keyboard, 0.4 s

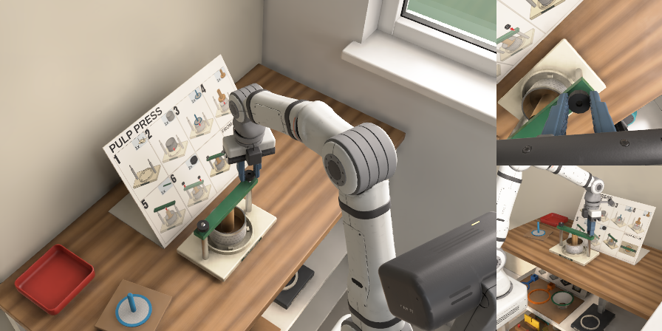R 10 1104 969, 1 100 0, 95 -1 31, 26. Base. Camera 2061, 1 74 67, 100 -1 0

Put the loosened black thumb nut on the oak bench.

> d14 r23 w3 e7 x10
